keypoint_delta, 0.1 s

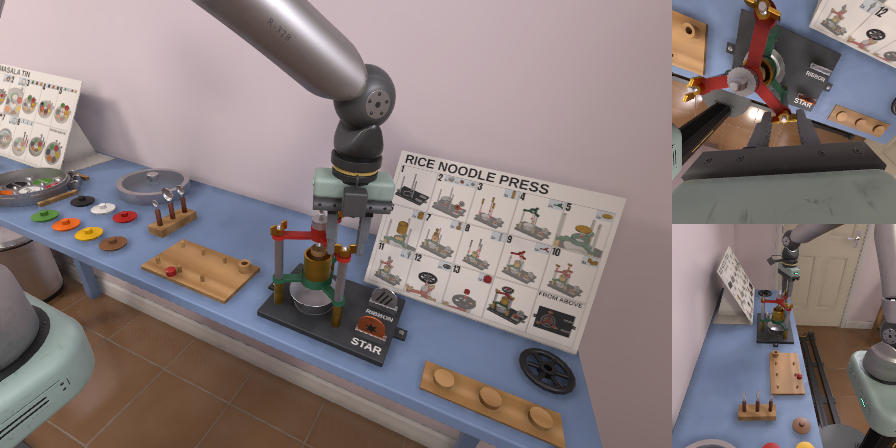R 42 300 436, 0 100 0, 100 0 4, 35. Base. Camera 490, 5 51 86, 100 -9 0

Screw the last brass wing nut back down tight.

R500500500487500500513500500
